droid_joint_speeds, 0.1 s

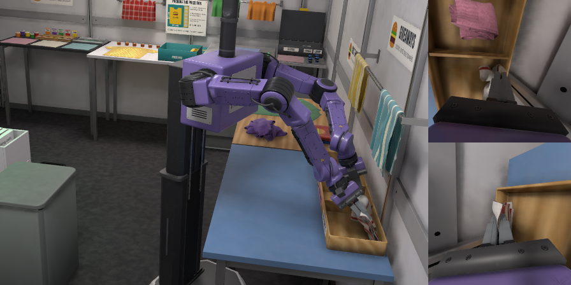R joints 103 -1 26 80 -134 -40 24, 665 -79 895, 76 3 -65, -55 -51 -67, 7. L joints 78 15 81 77 -99 -92 30, 605 62 916, 41 20 -89, 83 33 45, 2. Torso joints 841. Base. Camera 899 -1599 1709, -45 81 -37, 86 50 6

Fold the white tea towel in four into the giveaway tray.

[0.05, 0.03, -0.04, 0.11, 0.11, 0.07, -0.05, 0.95, -0.01, -0.02, 0.00, 0.05, 0.18, -0.03, 0.03, 0.97, 0.000, 0.000, 0.000, 0.00]
